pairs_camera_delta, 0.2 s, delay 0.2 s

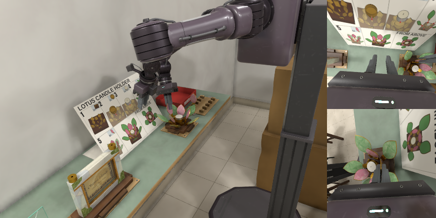R 31 -8 1267, 16 99 2, -75 11 65, 2. L -91 -22 1070, -21 75 63, 54 -45 71, 24. Base. Camera 713, -9 -87 -48

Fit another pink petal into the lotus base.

R: position x=+2 y=-1 z=+1 grip=-2 | L: position x=+0 y=+0 z=+0 rotation rx=-0.1 ry=+0.0 rz=+0.0 | base forward=+0 left=+0 turn_left=+0.0
